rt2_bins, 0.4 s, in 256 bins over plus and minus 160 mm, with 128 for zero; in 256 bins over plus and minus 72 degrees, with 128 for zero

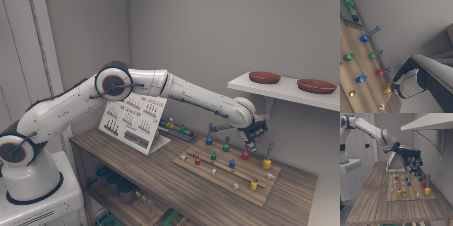R 865 -291 130, 38 -25 -89, 77 62 16, 0, tips 21 52 177, 23 81 178, 9 63 93, -14 58 83, -31 58 75. Base. Camera 109 -727 639, 53 74 -41, 82 -57 2

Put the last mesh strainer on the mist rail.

0 88 180 146 123 127 145 254 128 128 128 128 128 128 128 128 128 128 129 127 127 129 128 128 128 128
